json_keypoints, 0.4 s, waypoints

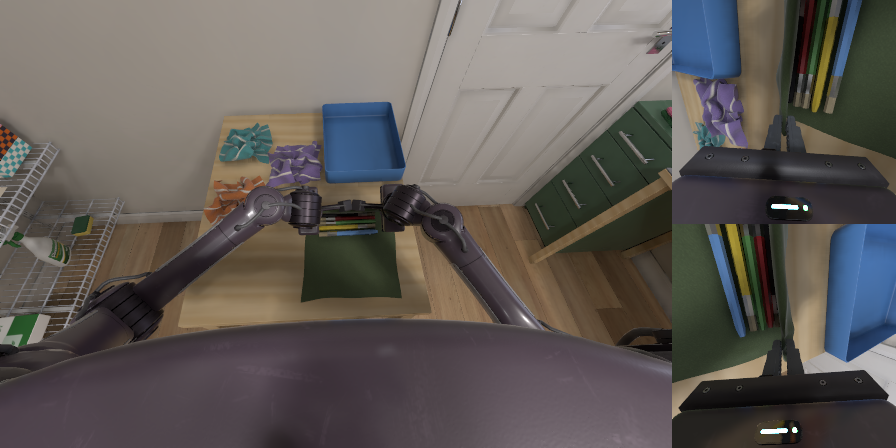R 508 -152 813, 50 0 -87, 87 0 50, 7. L 508 49 813, 50 0 -87, -87 0 -50, 7. Base. Camera 121 -3 1439, 49 -2 -87, -4 -100 0
{"right": {"points": [448.3, -151.4, 916.9, 496.3, -151.6, 806.1, 519.6, -151.5, 819.5]}, "left": {"points": [448.2, 48.5, 917.1, 496.5, 48.7, 806.4, 519.7, 48.7, 819.8]}, "base": [0.0, 0.0, 0.000]}

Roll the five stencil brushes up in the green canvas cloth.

{"right": {"points": [448.1, -152.5, 917.1, 496.2, -152.7, 806.4, 519.2, -152.6, 819.6]}, "left": {"points": [448.2, 48.5, 917.1, 496.8, 48.8, 806.6, 519.4, 48.8, 819.6]}, "base": [0.1, 0.1, 0.000]}
